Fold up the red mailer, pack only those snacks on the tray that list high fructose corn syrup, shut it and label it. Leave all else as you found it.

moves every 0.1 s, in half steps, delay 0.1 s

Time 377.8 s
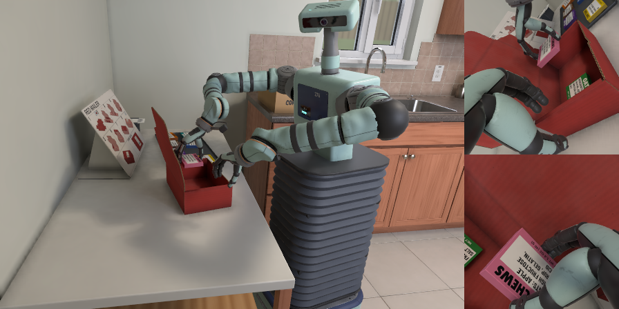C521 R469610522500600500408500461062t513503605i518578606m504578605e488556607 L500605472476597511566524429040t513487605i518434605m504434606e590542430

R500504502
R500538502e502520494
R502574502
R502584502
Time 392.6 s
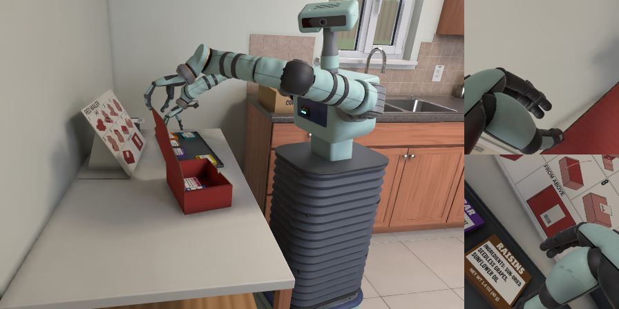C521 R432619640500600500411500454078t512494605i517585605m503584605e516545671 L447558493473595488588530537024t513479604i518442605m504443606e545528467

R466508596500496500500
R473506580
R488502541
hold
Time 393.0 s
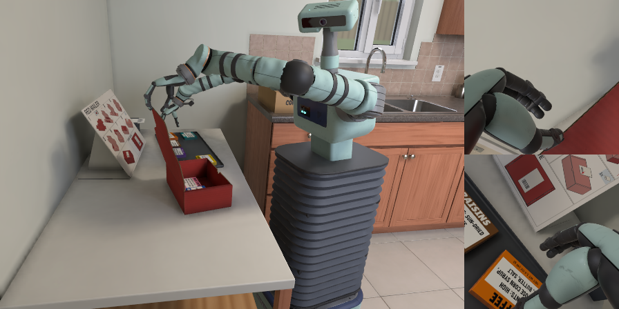C521 R425621659501600499412500452078t512494605i517585605m503584605e513554668 L447558493473595488588530537024t513479604i518442605m504443606e545528467

hold
R504494498 L504496500
hold
hold
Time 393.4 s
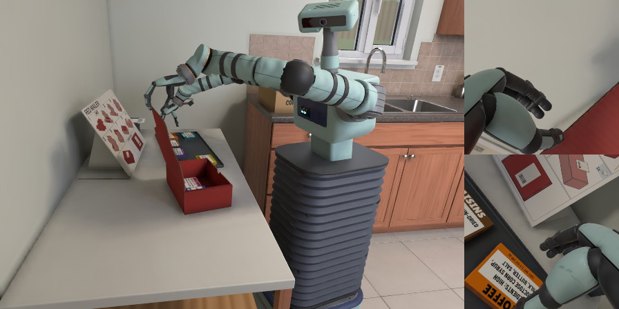C521 R425621659500600500412500452078t512494605i517585605m503584605e513553669 L447558493473595488588530537024t513479604i518442605m504443606e545528467

R504496498
hold
hold
R504526496e489514489 L512518501500500502500
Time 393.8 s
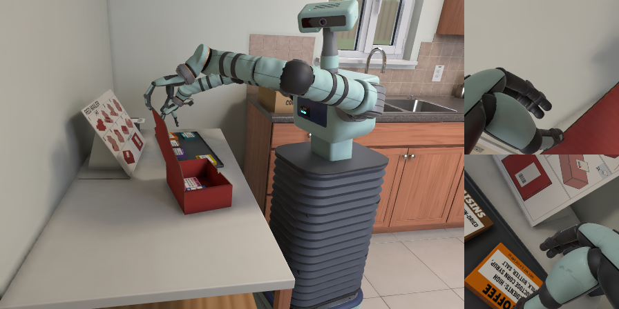C521 R425621659500600500412500452078t512494605i517585605m503584605e513553669 L447558493473595488588530537024t513479604i518442605m504443606e545528467

R504556496500498502500e485538485 L518540503500500504500e503514486
R502556496e489550487 L520550505498500504500e503516486
R504546498e495544488 L520544505
R504524500 L514524503500500502500
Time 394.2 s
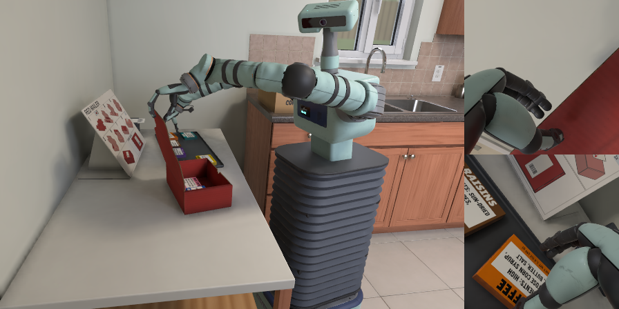C521 R425632659500600500413500451078t512494605i517585605m503584605e512561666 L450567494470595487587532537024t513479604i518442605m504443606e546531464

hold
hold
Rt500502500i500498500m500497500 L504498498t500498500i500503500m500503500
Rt500507500i500492500m500492500 Lt500495500i500506500m500506500
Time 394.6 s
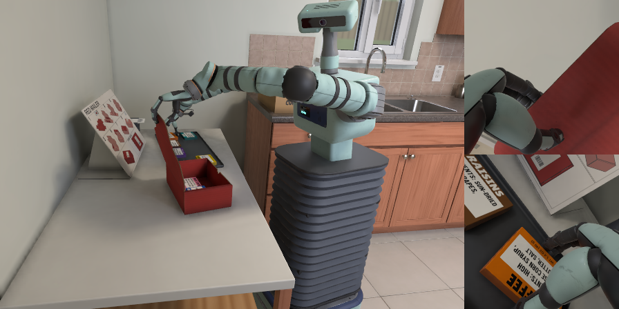C521 R425634659500600500413500451077t512494605i517585605m503584605e512562666 L451569494469594488587533537024t513479604i518442605m504443606e546531463

Ri500495501m500499500
Rt500505501m500499500 Li500506500m500506500
Rt500511501i500493501m500497500 Lt500497501i500506500m500506500
Rt501519500i500487500m500493500 Lt500497501i500506500m500506500
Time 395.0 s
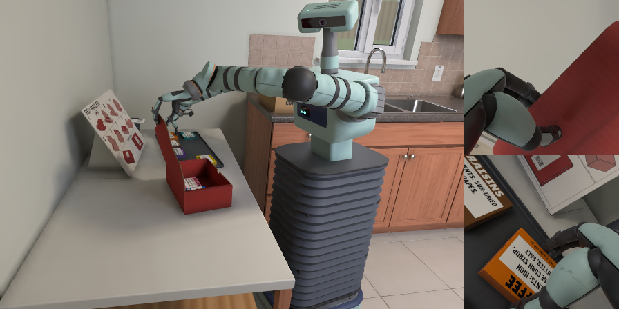C521 R425634659500600500413500452067t513500605i517580606m503581605e512562666 L451569494470594488587533537013t513474604i518449606m504450606e546531463

Lt500496500i500506499m500506499
Rm500494500 Lt500494499i500507499m500506499
Ri500488500 L504498500498500502500t500497499i500501499m500501499
R506496500 L514498503493500514500t501490497i499504498m500501499
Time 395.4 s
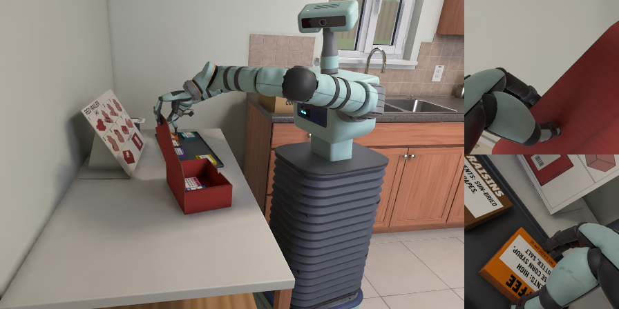C521 R425635659500600500413500452063t513503605i518578606m503578605e512562666 L451569494469594487587533537004t513472605i518455606m504457605e546531463

R510498501 L524498507490500527500t502484494i499508496m500503498
R512498503 L531502510488500533500t502480492i499511495m500505497
R510492501e504506504 L535506512486500535500t502482493m500506497
R510456493 L535514514486500533500
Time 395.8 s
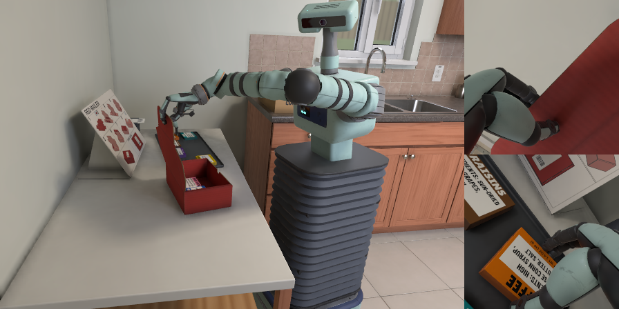C521 R426635659500600500413500451063t513503605i518577606m503578605e513562668 L455569496452585480578553533000t513469604i517456604m503457604e548534459

R511420477 L535524512486500533500e498536494
R519428445500502500500 L533536510486500535500t502485494e494546498
R529456416 L527548508486500535500t502487495i499512495m501508496e490560503
R534474400500502498500 L518556505486500533500t502488495i499513495m501507497e488570507
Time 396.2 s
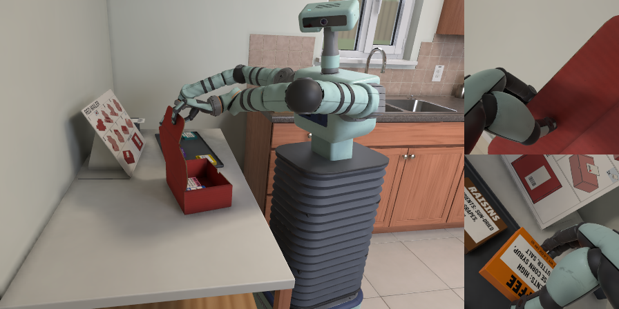C521 R430622651499600500412500452063t513503605i518577606m503578605e517549671 L462572499431567471561575526000t513463602i518453605m503453606e548542458

R534480396 L510558501488500531500t501493497i500511496m501507497e489572511
R534482396 L506544500490500529500t500497499i500504499m500503499e491560513
R538482398498502500500 L506524500489500525500t500499499i500499500m499500500e493542514
R540482400 L508506502491500519500t500499499i500499500m499500500
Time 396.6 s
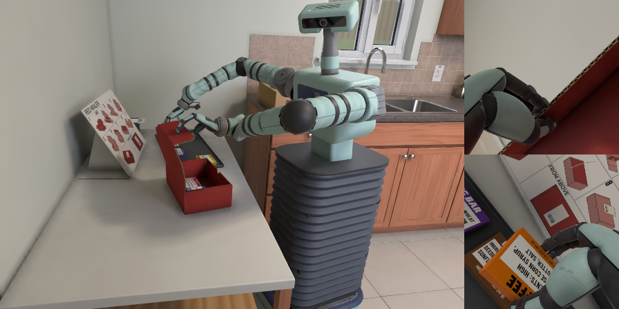C521 R437619629500600501412500453063t513503605i518577606m503578605e517543671 L464580500418546466542589518001t513466603i517452606m503452606e546554459

R540482400500502500500 L510492503495500512500t500500499i500499499m500499499
R538482398 L512480503500500500500t500501499i500499499m500499499
R536482398498502498500 L516466503505500488500t500506500i500495499m500495499
R538484398498502498500 L527444508509498481500t500514502i500489500m501489499e509458483
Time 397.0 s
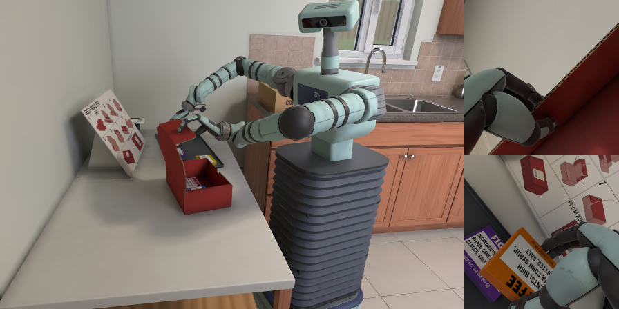C521 R445615607500600501411500455063t513503605i518577606m503578605e512545667 L466577500416541465538591516004t513466602i517449605m503449606e547553458

R538482400498502500500 L537432508513500479500t500513502i500488499m501488498e513450481
R538482400500502500500 L539454486519504481500t500510502i500494500m501494500e530460464
R538484400500502500500 L538486458527506484500t500506501i500499500m500499500e549472445
R538484398500502500500 L537504442531508486500e561478440
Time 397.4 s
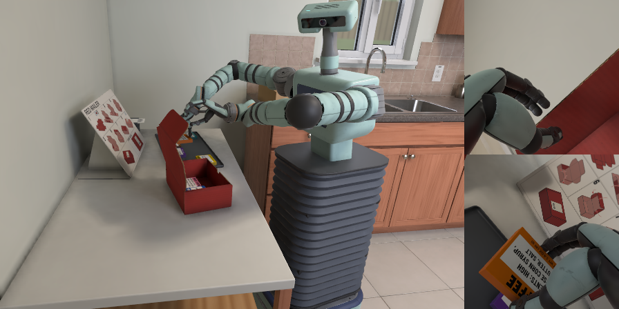C521 R453612585500600500410500456063t513503605i518577606m503578605e504549659 L473568499423557472551582526029t513479604i518438605m503438605e554545450

R538484396500502500500 L535508440533508486500e567480442
R538482398500502500500 L533508442531508486500e569478450
R536484402500502500500 L533508442531508488500e575478452
R532488400 L535506444531508488500
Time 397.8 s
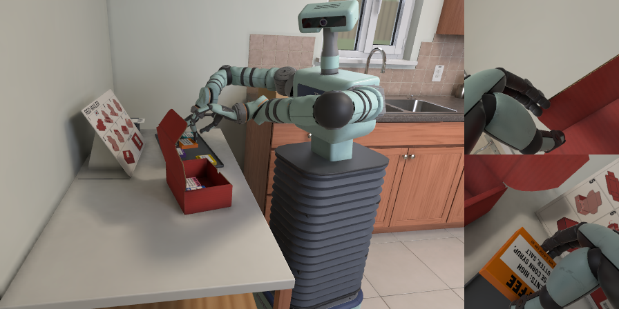C521 R461610562500600500409500458063t513503605i518577606m503578605e494554643 L480571487428569493561568541030t513482604i517439605m503439605e570540438

R530494396498502500500 L535508444531508486500
R524498396 L533508442531508486500
R518502397500502502500 L533508442531508486500
R516504395500504502500 L533506444533508486500
